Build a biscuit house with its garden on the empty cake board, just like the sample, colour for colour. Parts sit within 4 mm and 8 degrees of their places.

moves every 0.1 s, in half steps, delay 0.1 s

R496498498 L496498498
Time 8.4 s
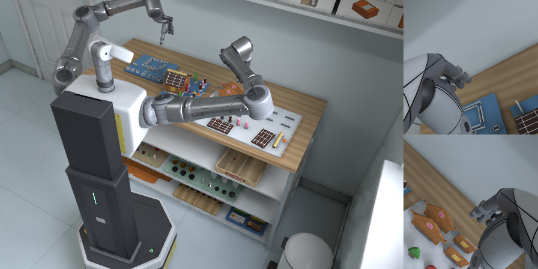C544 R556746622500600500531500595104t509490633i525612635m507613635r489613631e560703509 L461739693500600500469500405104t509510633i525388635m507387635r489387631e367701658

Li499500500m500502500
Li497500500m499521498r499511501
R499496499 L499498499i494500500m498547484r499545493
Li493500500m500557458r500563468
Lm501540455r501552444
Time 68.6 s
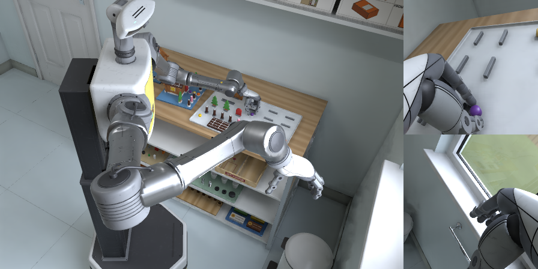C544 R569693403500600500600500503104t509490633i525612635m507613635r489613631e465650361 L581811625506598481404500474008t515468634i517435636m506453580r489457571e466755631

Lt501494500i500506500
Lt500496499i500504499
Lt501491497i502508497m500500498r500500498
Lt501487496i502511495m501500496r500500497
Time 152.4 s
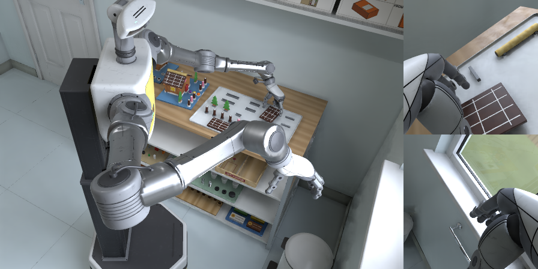C544 R569693404500600500600500503104t509490633i525612635m507613635r489613631e464650361 L607805623492599489420500560060t510501634i517397635m507453580r489457571e511732623

L496528498
L496528498499500501500
L496520501
hold
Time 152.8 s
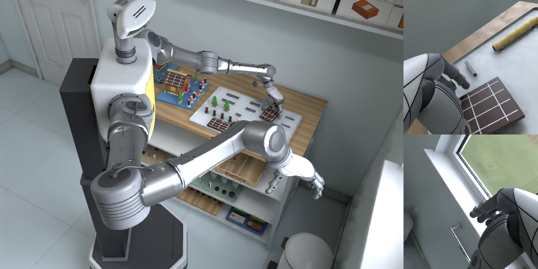C544 R569693404500600500600500503104t509490633i525612635m507613635r489613631e464650361 L607810623491599488420500560060t510501634i517397635m507453580r489457571e514732620

L497500500
hold
hold
Lt500499500i499504500
Lt501495500i500507500
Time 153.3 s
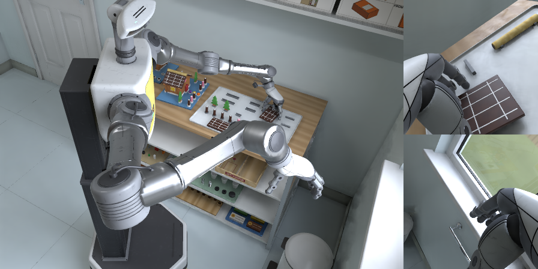C544 R569693404500600500600500503104t509490633i525612635m507613635r489613631e464650361 L607811623491599488420500560060t510501634i517397635m507453580r489457571e516732618

Li500507500
Lt501496500i500507500
Lt501495500i500507500
Li500507500
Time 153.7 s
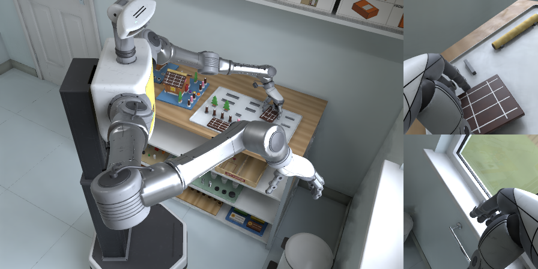C544 R569693404500600500600500503104t509490633i525612635m507613635r489613631e464650361 L607811623491599488420500560051t511496634i516405635m507453580r489457571e516732618

Lt500498500i500504500
Lt500493500i500507500m500500498r500500498
Lt501488500i501511500m500500496r500500497
Lt500487500i501512500r500500497
Lt501486500i501514500m500500497r500500497
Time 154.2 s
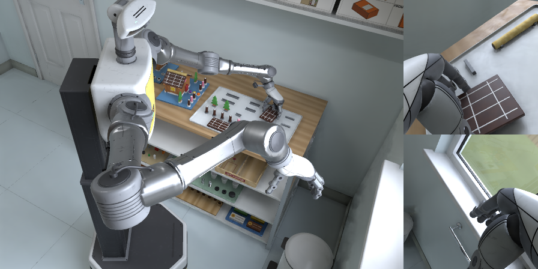C544 R569693404500600500600500503104t509490633i525612635m507613635r489613631e464650361 L607811623491599488420500560049t511495634i516408635m507453578r489456570e516732618

Lt501486500m500500497r500500497
Lt501486500m500500497r500500497
Lt501487500m500500497r500500497
Lt501487500m500500497r500499497
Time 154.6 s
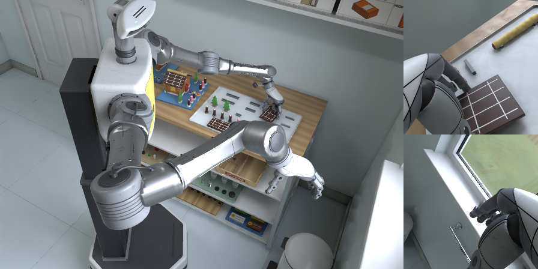C544 R569693403500600500600500503104t509490633i525612635m507613635r489613631e464650361 L607811623491599488420500560048t511495634i516408635m507453574r489456566e516732618

L494496500t501487500m500500497r500499497
L494486500t501487500m500500497
L497476500t501487500m500500497r500499498
L497468500t501487500m500499498
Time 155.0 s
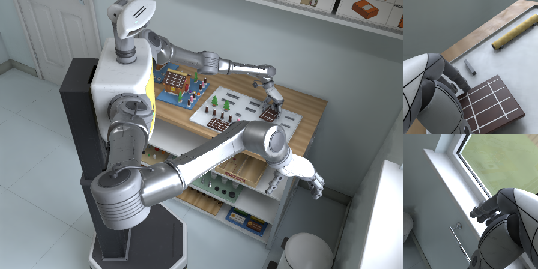C544 R569693403500600500600500503104t509490633i525612635m507613635r489613631e464650361 L606810623491599489420500560048t511495634i516408636m507453570r489455562e514732620

L496468498t501487500r499499499
L496480498t501487500m500499499r499499499
Lt501487500
Lt501487500
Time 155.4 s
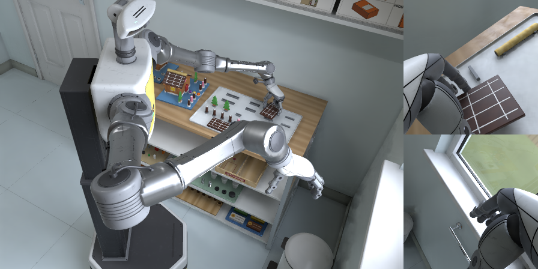C544 R569693404500600500600500503104t509490633i525612635m507613635r489613631e464650361 L606805623491599489420500560049t511495634i516408636m507452568r489454561e511732623

Lt501487500
L494496503500498500500t501486500
L478488512501490501500t501486500
L460482527503480503500t501487500
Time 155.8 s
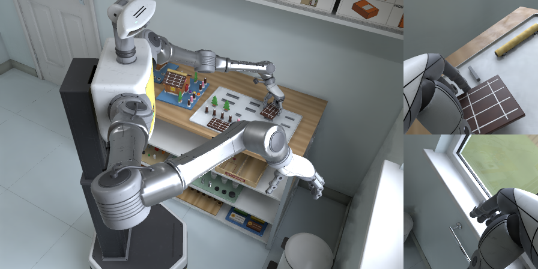C544 R569693403500600500600500503104t509490633i525612635m507613635r489613631e464650361 L606805623491599488419500559049t511495634i516408636m507451567r488454560e511733623

L441480539503472503500t501487500
L432482544501466504500t501487500
L429484547500464506500t501486500
L429484547501464507500t501486500
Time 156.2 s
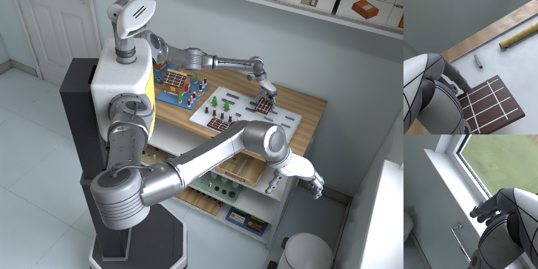C544 R569693404500600500600500503104t509490633i525612635m507613635r489613631e464649361 L595801631491599489409496542049t511495634i516408636m507451567r488454560e493737635

L429484547501462507500t501486500e419498543
L429484547501462507500t501487500
L429484547501464507500t501487500
L429486547500464506500t501486500
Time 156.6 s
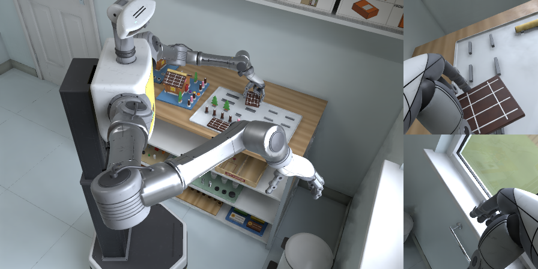C544 R569693404500600500600500503104t509490633i525612635m507613635r489613631e464650361 L580798641489599488401491515049t511495634i516408636m507451567r488454560e474737645

L429486547500464506500t501486500
L431484549500464508500t501486500
L429484547500466508500t501486500
L429486547498466507500t501486500
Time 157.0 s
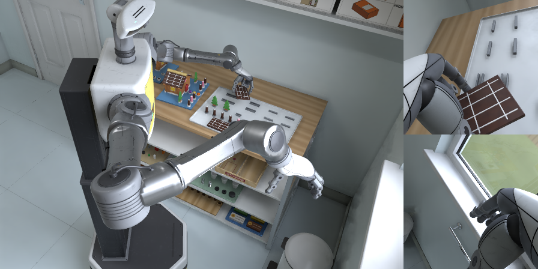C544 R569693404500600500600500503104t509490633i525612635m507613635r489613631e464650361 L565794651489598484402487487049t511495634i516408636m507451567r488454560e458736650

L429486547498464507500t501486500
L429484547497464508500t501486500
L431484549497464508500t501486500
L431486549497464508500t501486500
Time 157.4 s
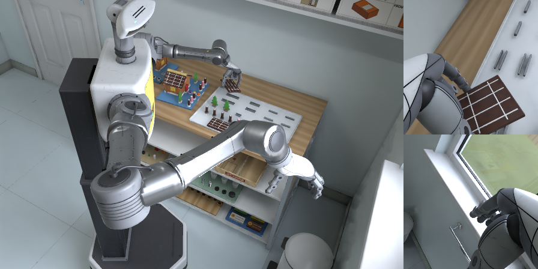C544 R569693404500600500600500503104t509490633i525612635m507613635r489613631e465650361 L550791661489597480410482462049t511495634i516408636m507451567r488454560e444734652

L431486546497464506500t501486500
L429486547497464506500t501486500
L429486547496464507500t501486500
L429486547496464507500t501486500
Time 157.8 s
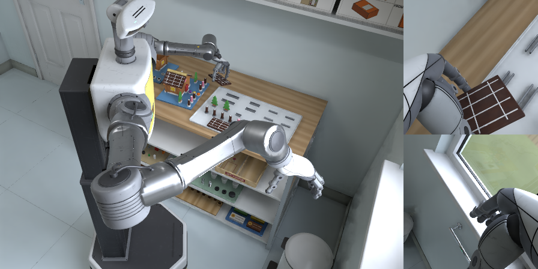C544 R569693404500600500600500503104t509490633i525612635m507613635r489613631e465650361 L535788672491596474425477439049t511495634i516408636m507451567r488454560e432731653

L429486547494464505500t501486500
L432488544496466504500t501486500
L444490536496472504500t501486500
L458492526497480506500t501486500
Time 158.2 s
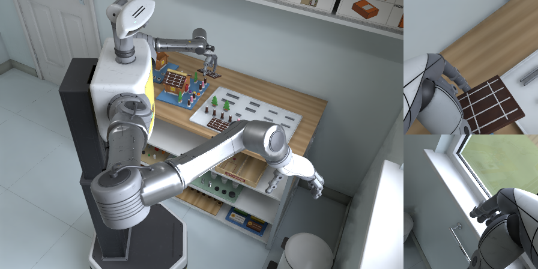C544 R569693404500600500600500503104t509490633i525612635m507613635r489613631e465650361 L520785682496595469444472422049t511495634i516408636m507451567r488454560e422729652

L477494513500490503500t501486500
Lt501486500
L499498499500500500500t501486500
Lt501486500
